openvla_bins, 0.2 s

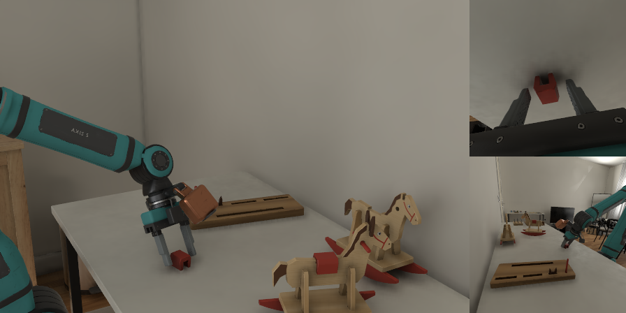R -129 232 1330, 31 95 -4, 73 -21 65, 60. Camera 1410, 0 -95 -30

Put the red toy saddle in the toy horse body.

128 131 128 128 128 128 139
